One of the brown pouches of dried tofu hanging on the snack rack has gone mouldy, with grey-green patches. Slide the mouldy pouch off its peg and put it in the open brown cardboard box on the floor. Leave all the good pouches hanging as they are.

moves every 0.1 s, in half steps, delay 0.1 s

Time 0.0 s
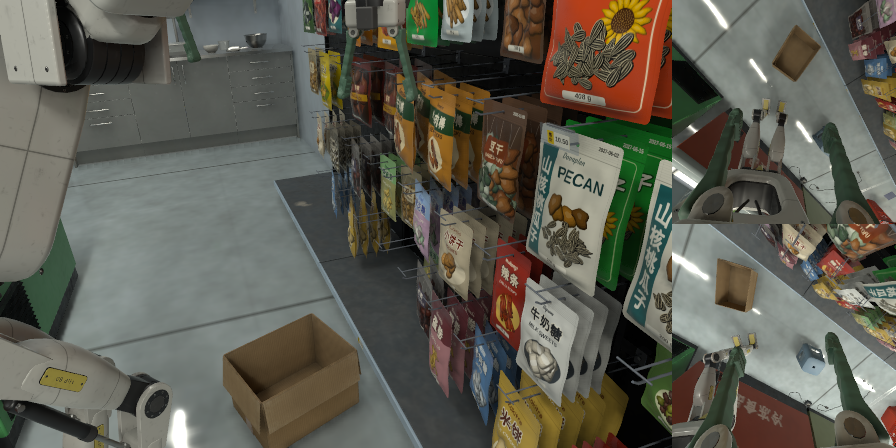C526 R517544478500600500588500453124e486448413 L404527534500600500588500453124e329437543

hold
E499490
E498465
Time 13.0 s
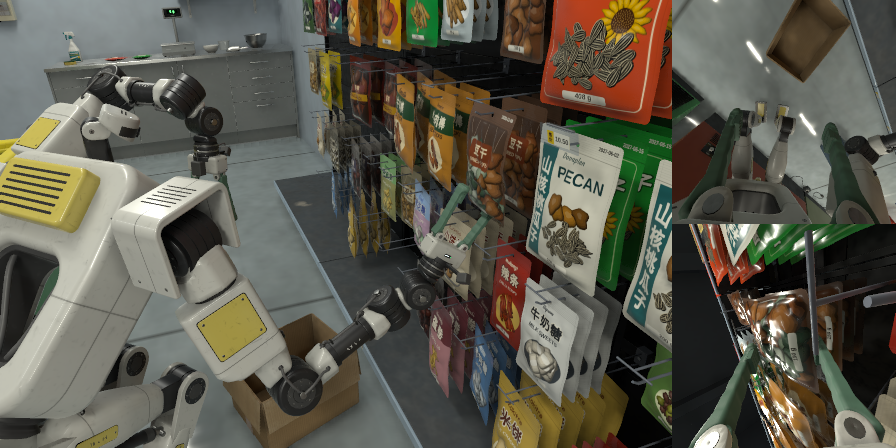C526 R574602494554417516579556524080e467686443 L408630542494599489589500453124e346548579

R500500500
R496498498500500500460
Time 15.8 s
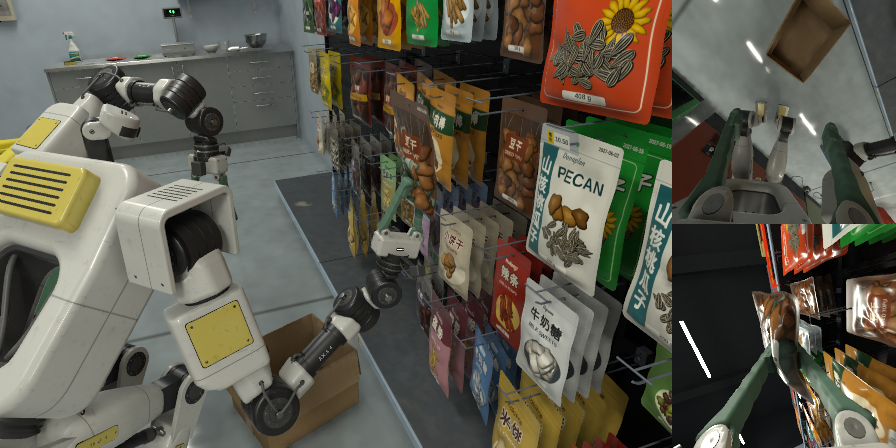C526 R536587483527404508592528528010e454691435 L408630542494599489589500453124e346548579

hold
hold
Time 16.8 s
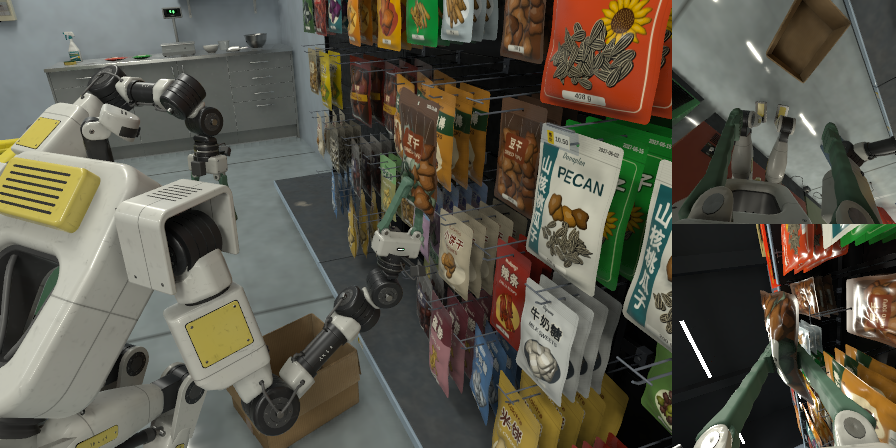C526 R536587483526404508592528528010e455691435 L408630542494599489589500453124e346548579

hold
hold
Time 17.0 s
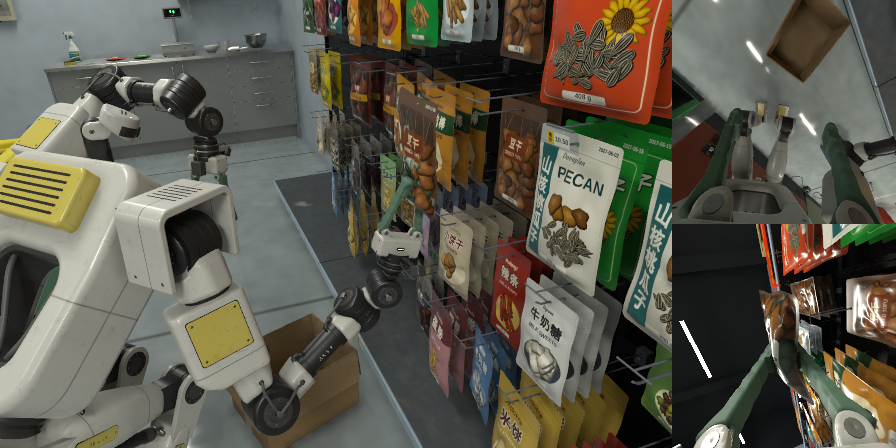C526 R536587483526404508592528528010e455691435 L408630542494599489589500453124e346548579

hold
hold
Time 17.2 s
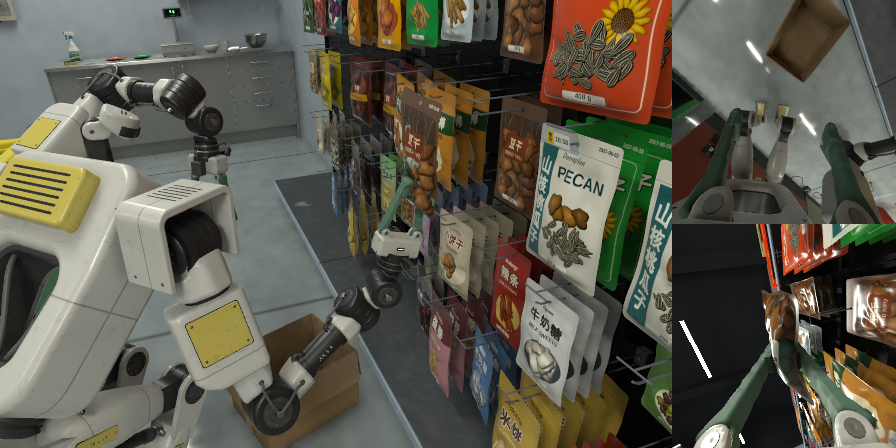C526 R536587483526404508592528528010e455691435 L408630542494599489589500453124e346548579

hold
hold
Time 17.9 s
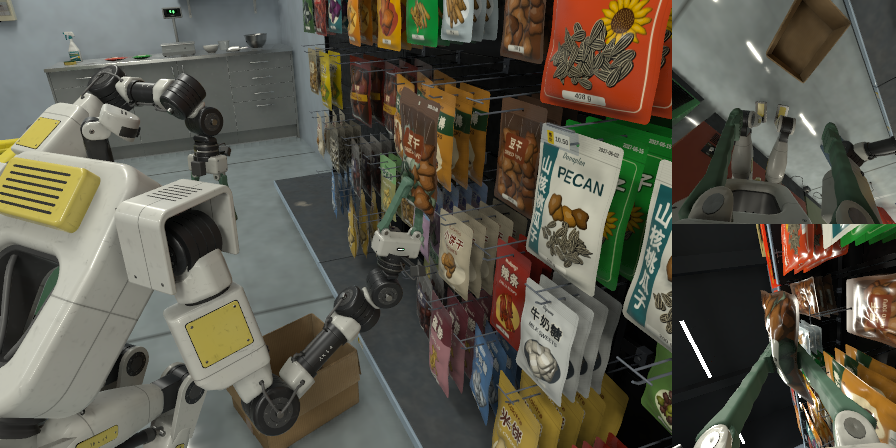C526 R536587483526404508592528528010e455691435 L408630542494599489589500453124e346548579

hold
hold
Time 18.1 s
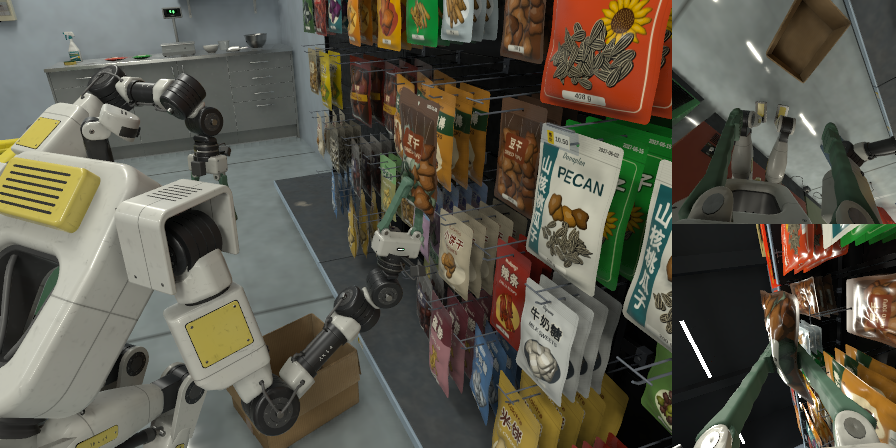C526 R536587483526404508592528528010e455691435 L408630542494599489589500453124e346548579

hold
hold
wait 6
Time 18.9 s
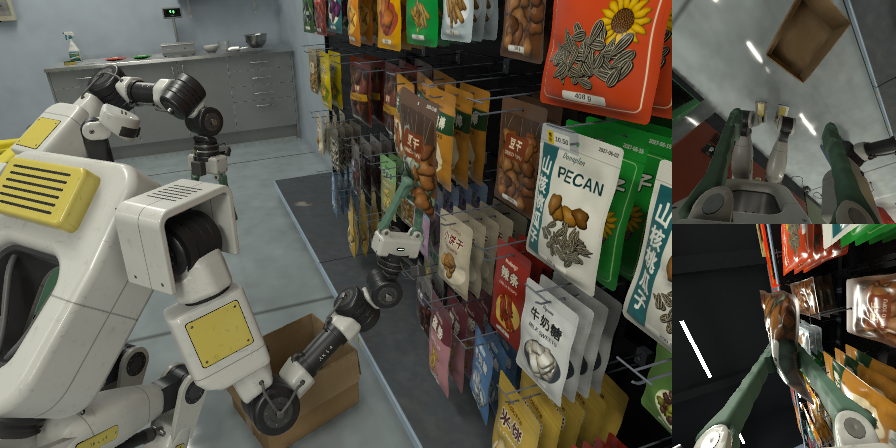C526 R536587483526404508592528528010e455691435 L408630542494599489589500453124e346548579

hold
hold
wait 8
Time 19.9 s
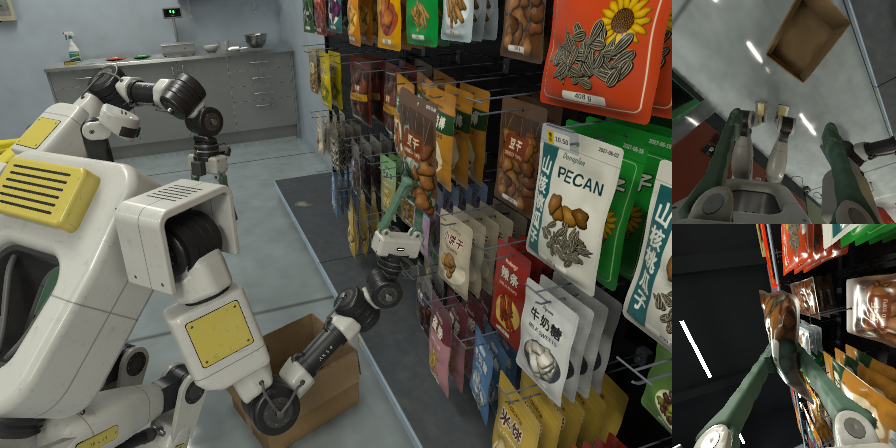C526 R536587483526404508592528528010e455691435 L408630542494599489589500453124e346548579

hold
hold
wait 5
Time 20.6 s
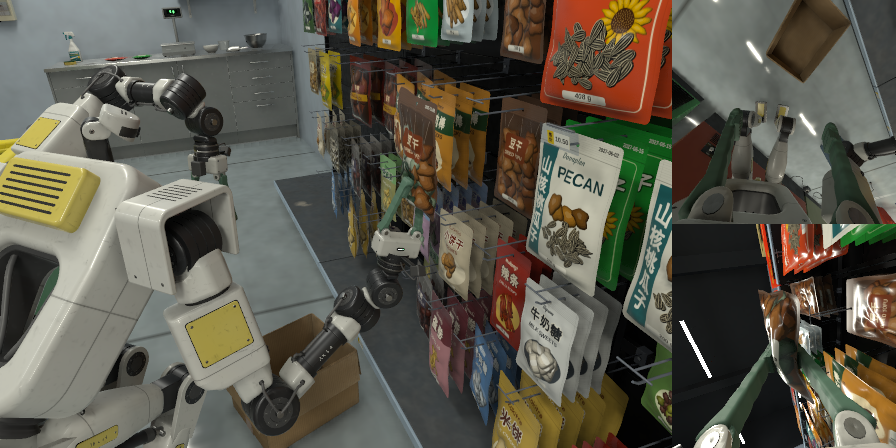C526 R536587483526404508592528528010e455691435 L408630542494599489589500453124e346548579

hold
hold
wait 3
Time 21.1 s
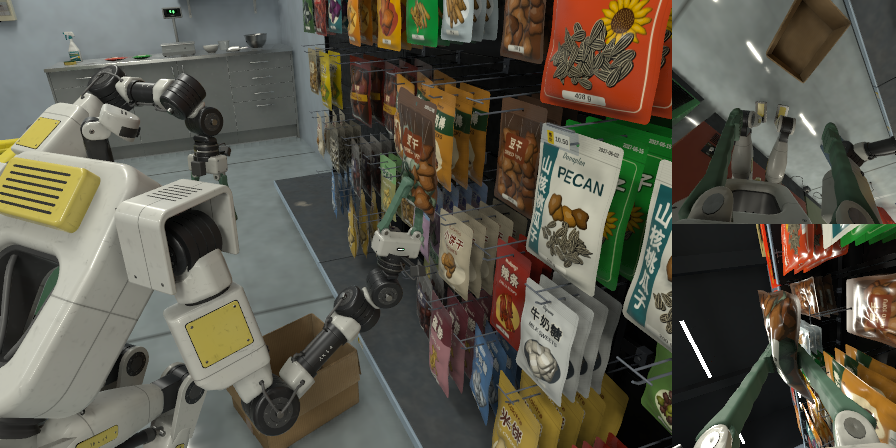C526 R536587483526404508592528528010e455691435 L408630542494599489589500453124e346548579

hold
hold
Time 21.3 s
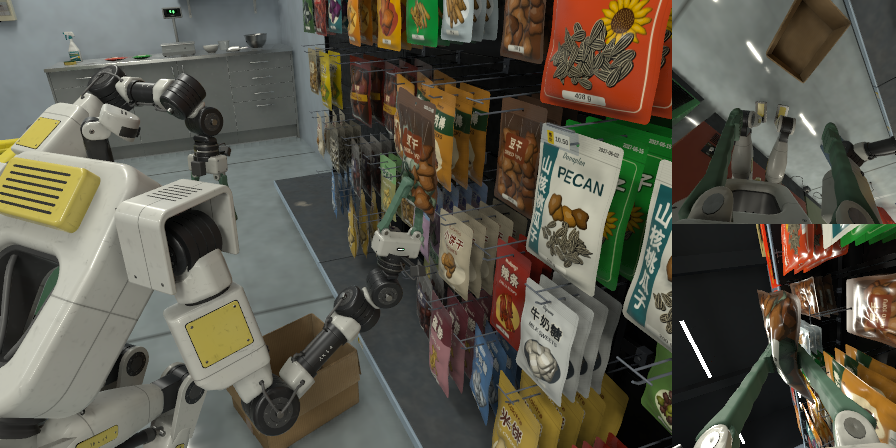C526 R536587483526404508592528528010e455691435 L408630542494599489589500453124e346548579

hold
hold
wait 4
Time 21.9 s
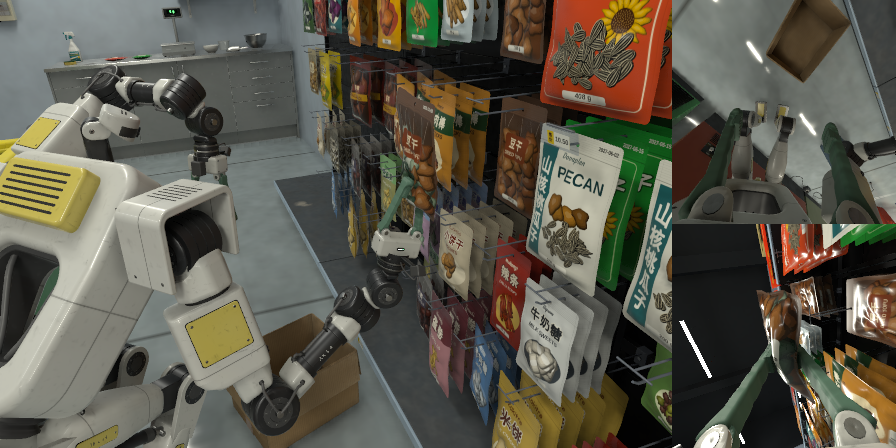C526 R536587483526404508592528528010e455691435 L408630542494599489589500453124e346548579

hold
hold
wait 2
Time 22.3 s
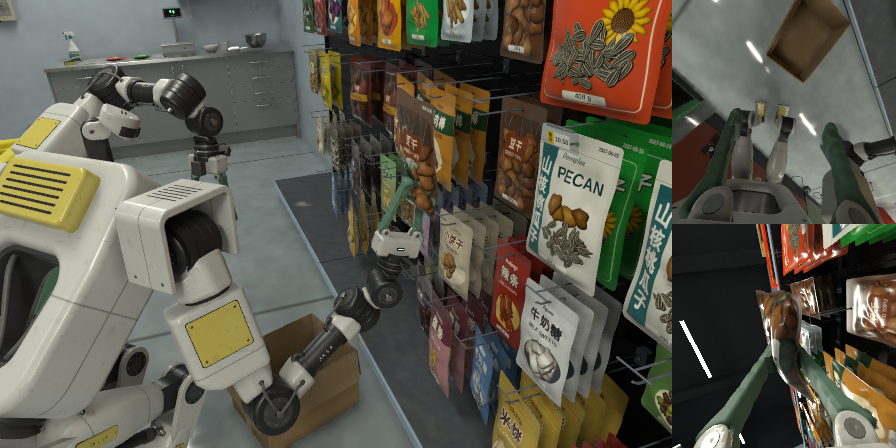C526 R536587483526404508592528528010e455691435 L408630542494599489589500453124e346548579

hold
hold
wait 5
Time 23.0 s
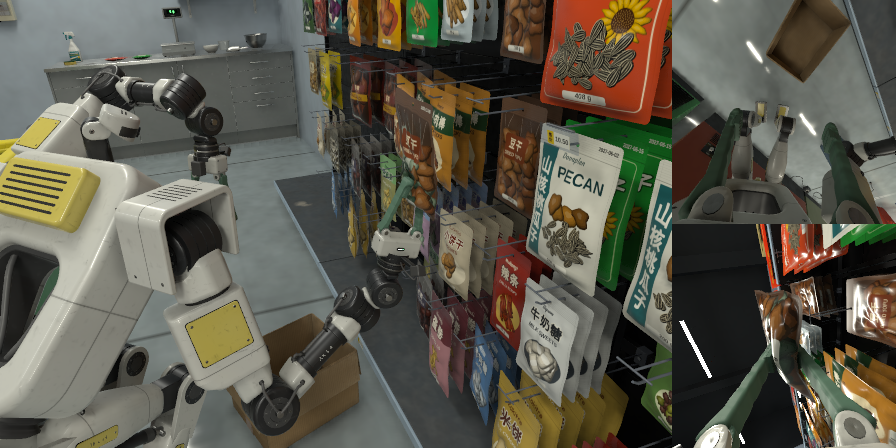C526 R536587483526404508592528528010e455691435 L408630542494599489589500453124e346548579

hold
hold
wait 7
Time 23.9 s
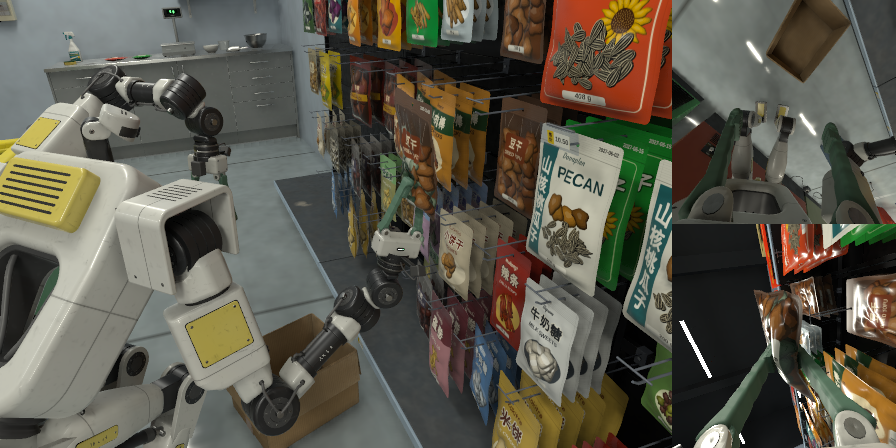C526 R536587483526404508592528528010e455691435 L408630542494599489589500453124e346548579

R483522514493496506500
R463548530487490510500
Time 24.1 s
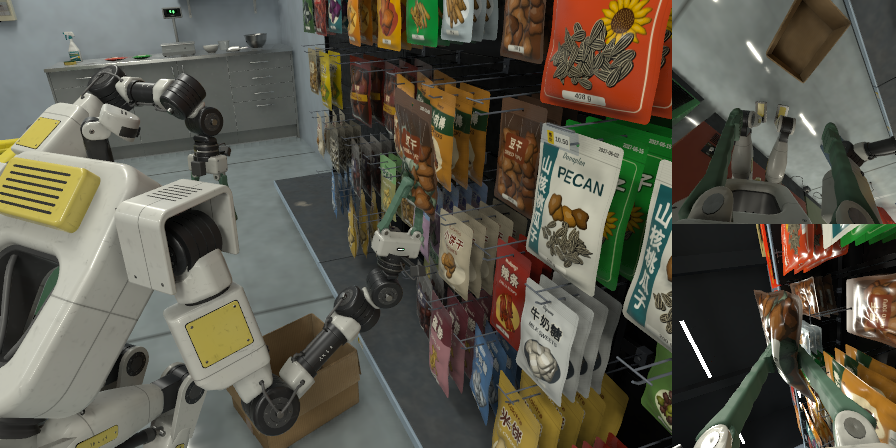C526 R536587483527404508592528528010e455691435 L408630542494599489589500453124e346548579

R450568540483486514500
R443576541481486518500
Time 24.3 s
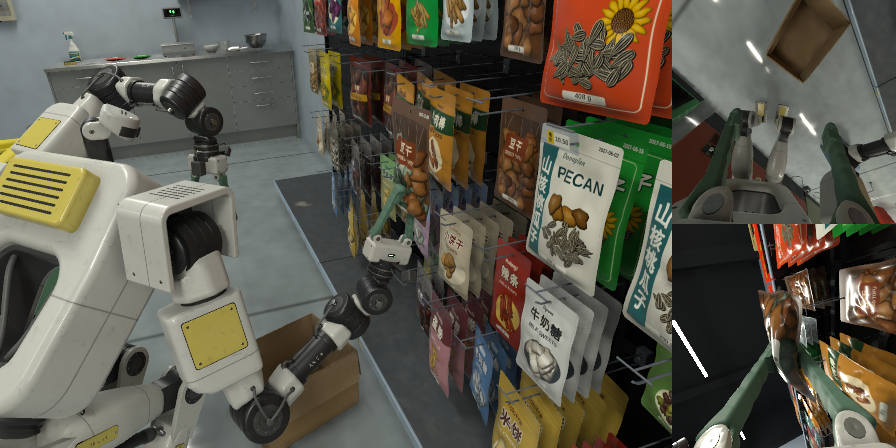C526 R531593487531406515589534531010e449692431 L408630542494599489589500453124e346548579

R441582542479486519500e422496429
R438582543479484519500e429488428
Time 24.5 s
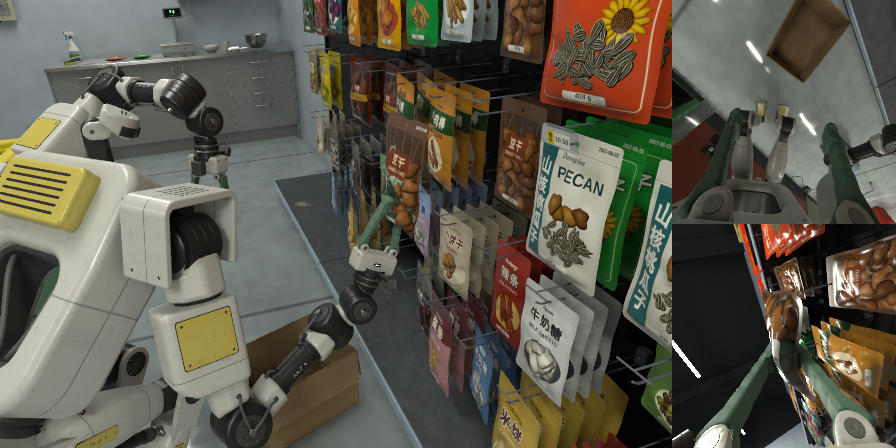C526 R523604493538411525583545532010e437692421 L408630542494599489588500453124e346548579

R439582546476484520500
R439584546476484520500
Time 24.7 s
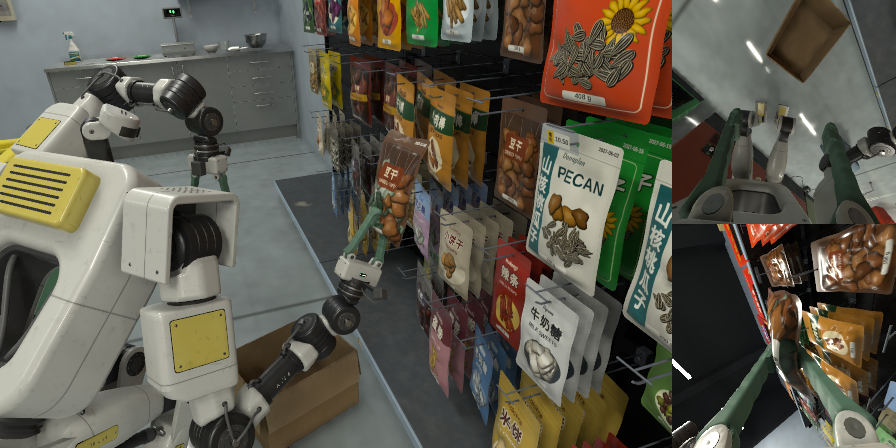C526 R517613497543417535577554533010e429690413 L408630542494599489588500453124e346548579

R441586546476484520500
R442586545476484520500
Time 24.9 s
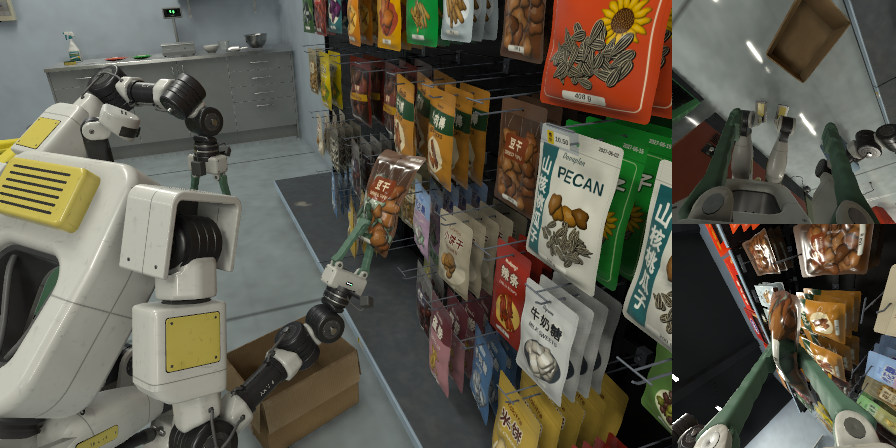C526 R510622502547424544571563532010e422688408 L408630542494599489589500453124e346548579

R444586545473482521500
R445588546473482521500
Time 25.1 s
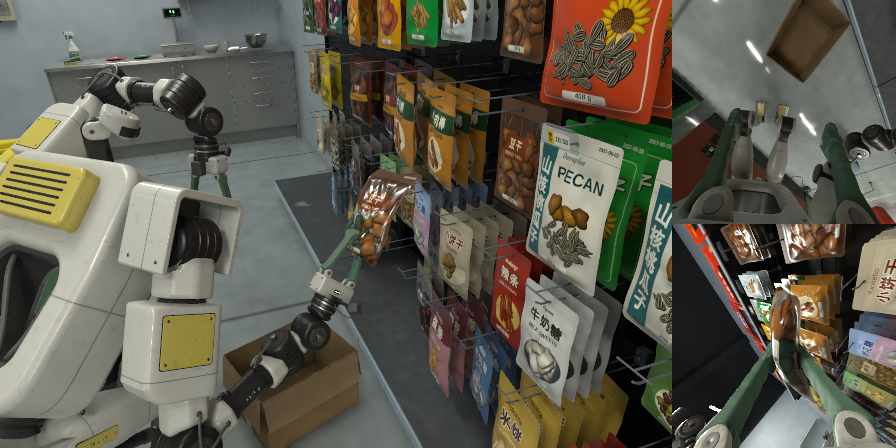C526 R506629506550430552565569531010e420686405 L408630542494599489588500453124e346548579

R448588545472484520500
R451588544471486522500
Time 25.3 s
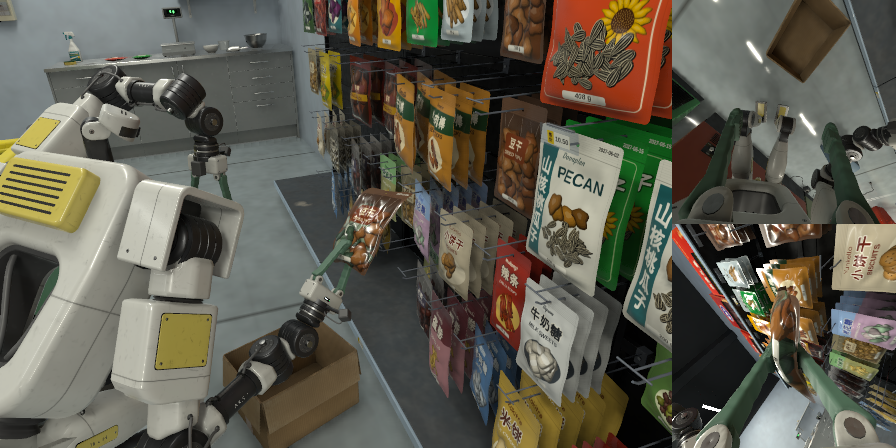C526 R499641512552443563556579526010e414682398 L408630542494599489588500453124e346548579

R453586543469486522500
R456586542470486520500
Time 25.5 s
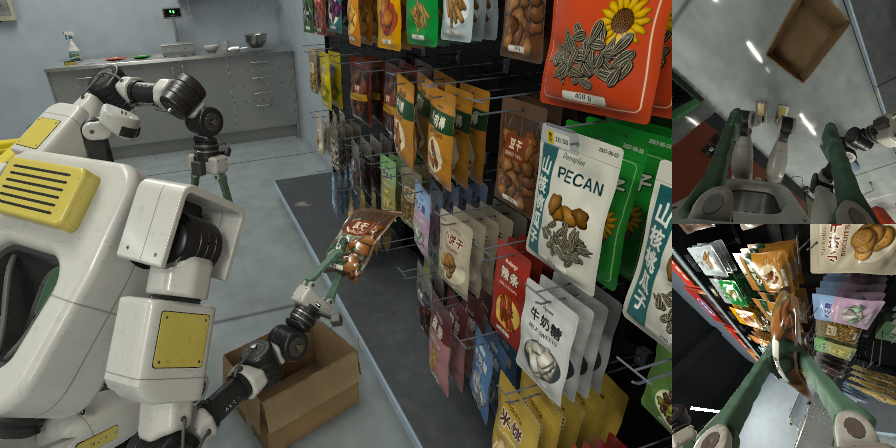C526 R494651516553455572548586519010e412679394 L408630542494599489588500453124e346548579

R457588540470486520500
R457588540468486519500
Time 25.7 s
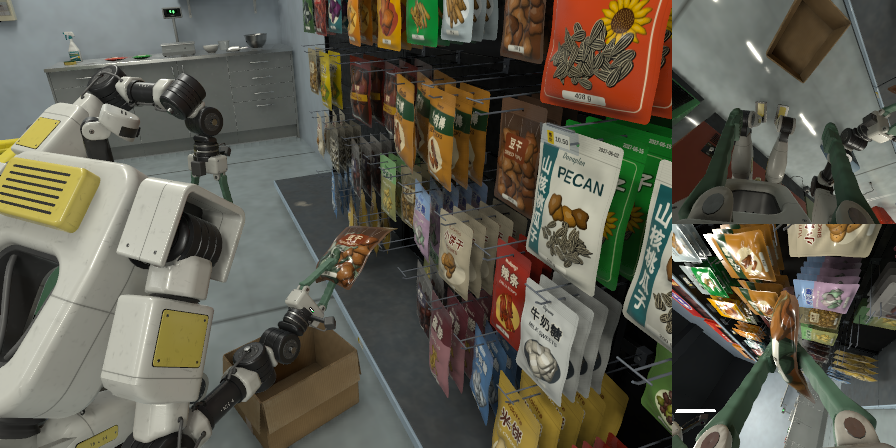C526 R490658520552463577542590514010e412678393 L408630542494599489589500453124e346548579

R457586538467486516500
R460584537467486516500
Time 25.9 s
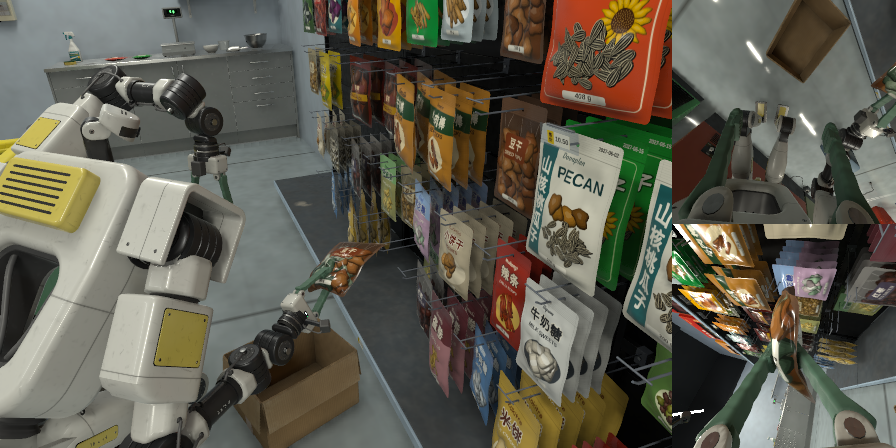C526 R485667524551476583536593505010e412677391 L408630542494599489589500453124e346548579

R462582534467488516500
R460580533466488514500
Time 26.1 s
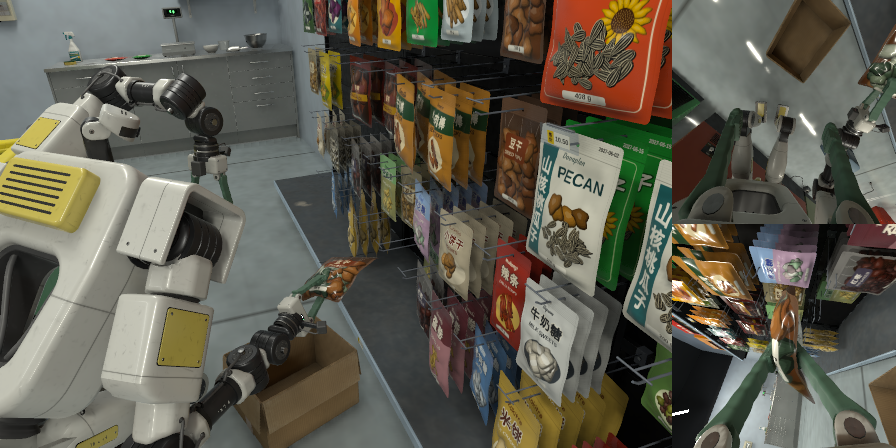C526 R480678529547493588529596492010e413676390 L408630542494599489589500453124e346548579

R462580532465488511500
R463578530465486511500
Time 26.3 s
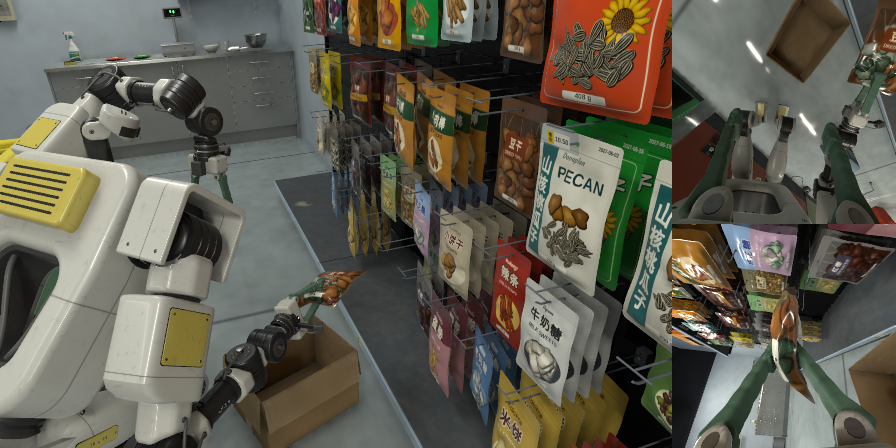C526 R477685531544503590526595484010e414677390 L408630542494599489589500453124e346548579

R465576526465486511500
R463574525463488510500
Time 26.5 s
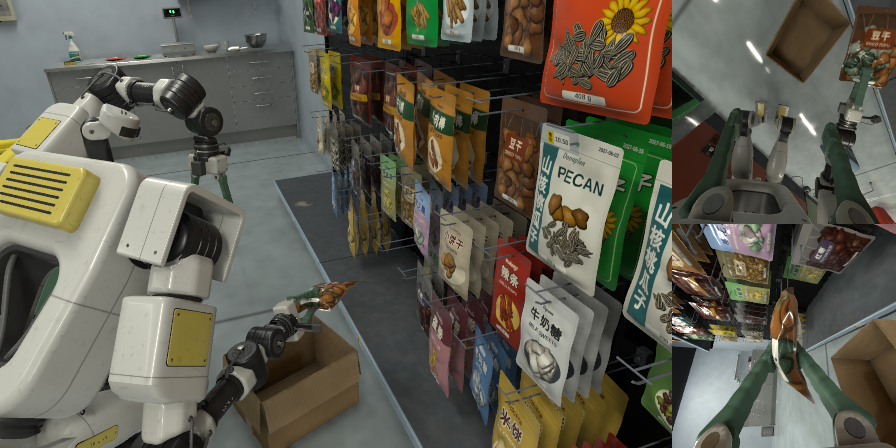C526 R472695535538519590523593470010e418678392 L408630542494599489589500453124e346548579

R464572524462488508500
R465572522463488506500
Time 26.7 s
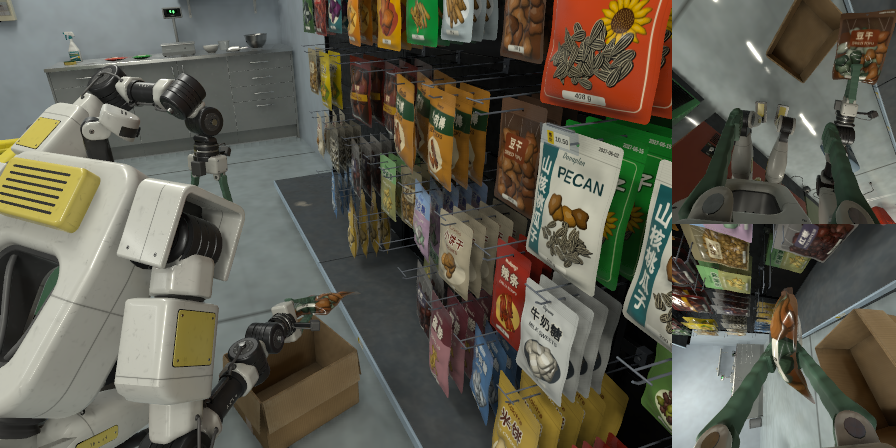C526 R469701537535530589521590462010e419679393 L408630542494599489589500453124e346548579

R468570519463486504500
R468568519465486505500
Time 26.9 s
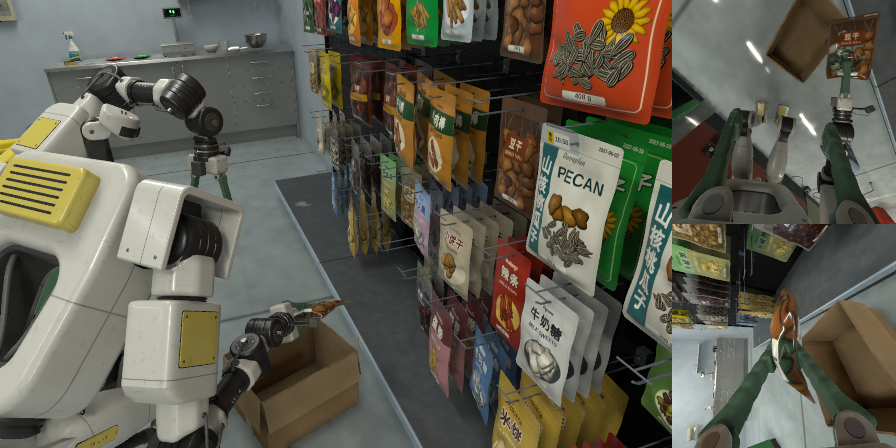C526 R466709539530542586522584451010e421682397 L408630542494599489588500453124e346548579

R471564518466488503500
R473558517469488502500
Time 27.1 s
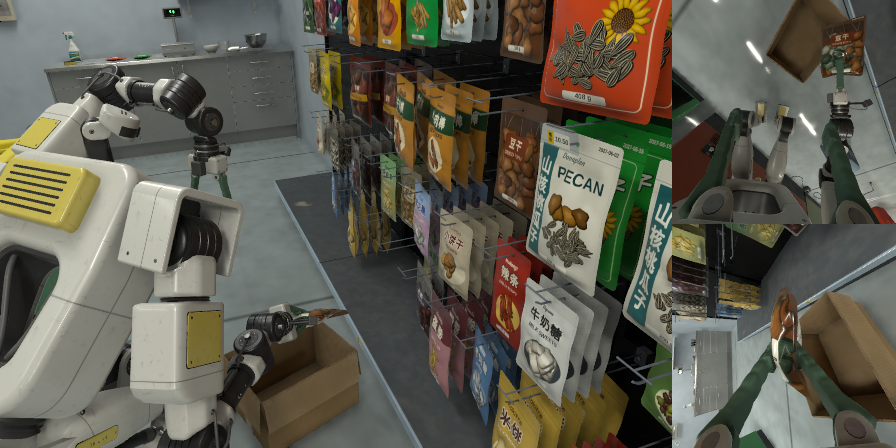C526 R462716541526553581524578442010e424684401 L408630542494599489589500453124e346548579

R477548514473490502500e531518539
R483538508478492499500e525514533
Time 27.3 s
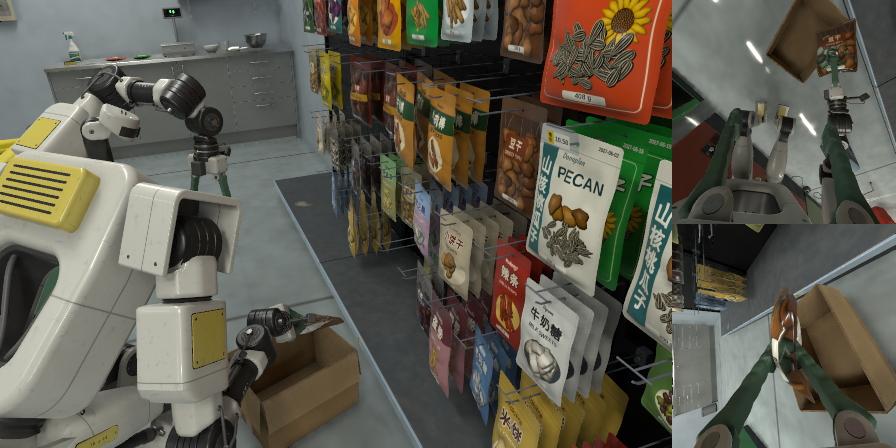C526 R459723543522563574526569433010e428687407 L408630542494599489588500453124e346548579

R491520505487494499500e514508519
hold
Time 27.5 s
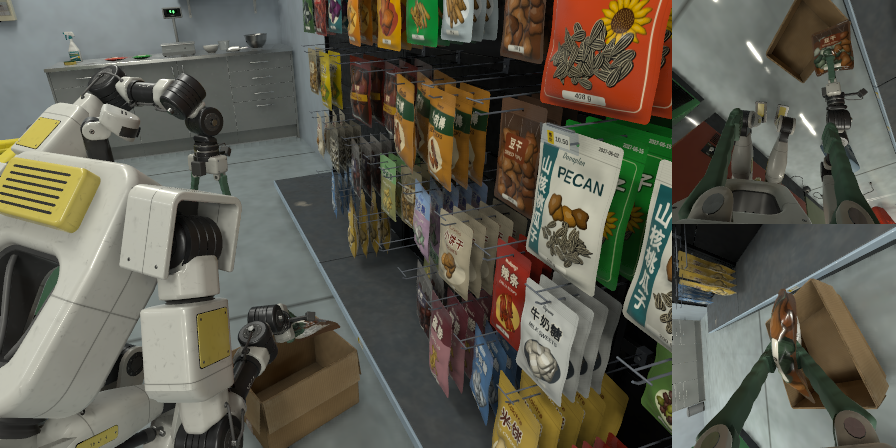C526 R458726544521567571528566430010e430689410 L408630542494599489588500453124e346548579

R500500500
hold
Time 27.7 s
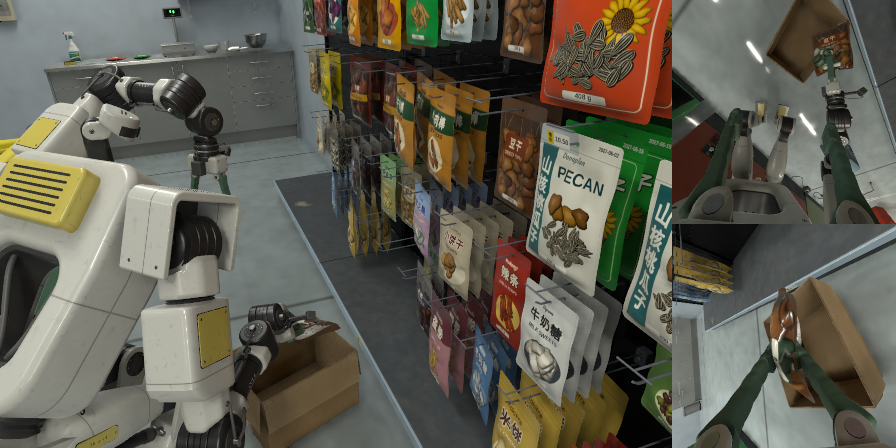C526 R458726544520567571528565430010e430689410 L408630542494599489589500453124e346548579

hold
hold
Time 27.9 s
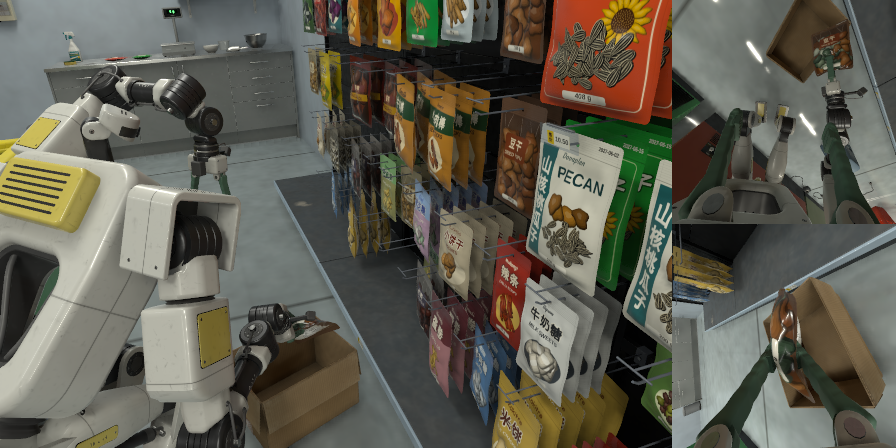C526 R458726544520567571528565430010e430689410 L408630542494599489589500453124e346548579

hold
hold
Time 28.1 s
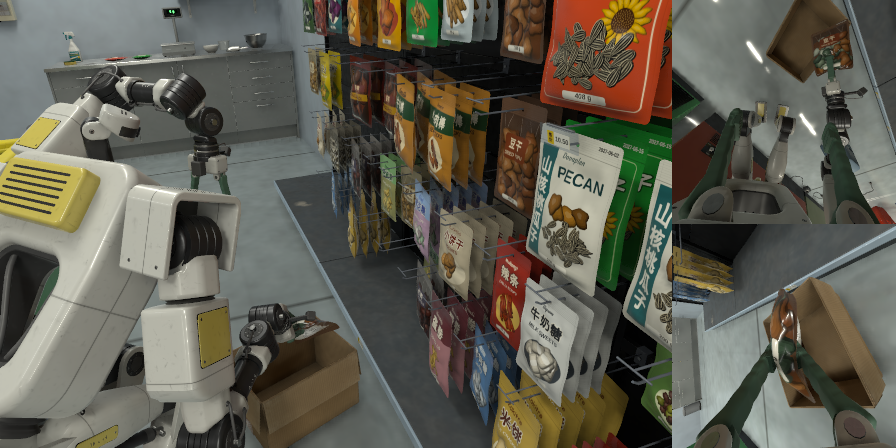C526 R458726544520567571528565430010e430689410 L408630542494599489589500453124e346548579

hold
hold
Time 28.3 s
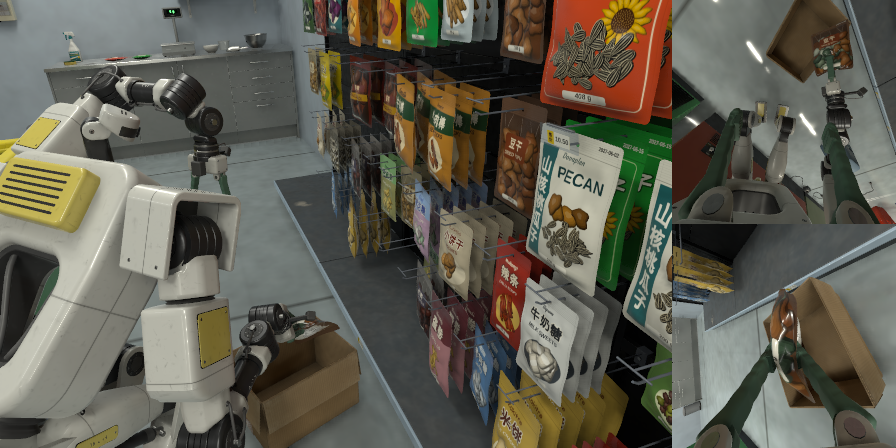C526 R458726544520567571528565430010e430688410 L408630542494599489589500453124e346548579

hold
hold
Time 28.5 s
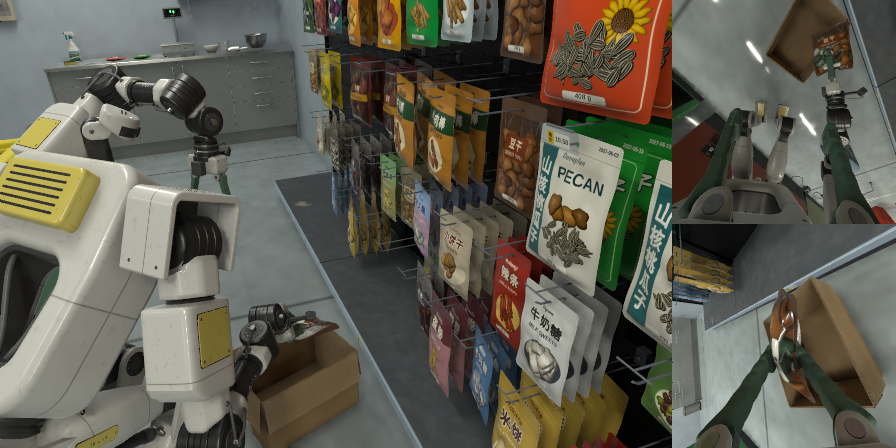C526 R458726544520567571528565430010e430688410 L408630542494599489589500453124e346548579

hold
hold
hold
